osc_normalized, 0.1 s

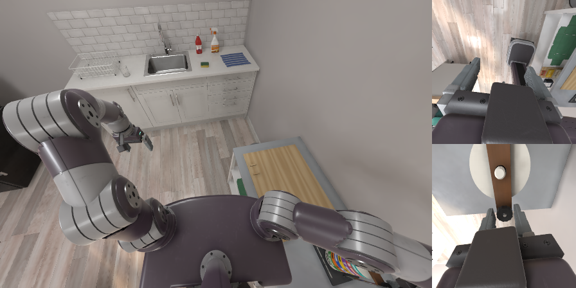R -182 -646 245, 0 -1 -100, 24 -97 1, 39. L 388 329 432, 0 0 -100, 0 -100 0, 94. Base. Camera 10 -6 1002, 55 -3 -83, -6 -100 0

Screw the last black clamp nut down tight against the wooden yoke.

[0.003, -0.001, 0.001, 0.000, 0.000, 0.000, 0.99, 0.000, 0.000, 0.000, 0.000, 0.000, 0.000, -1.00, 0.000, 0.000, 0.000]
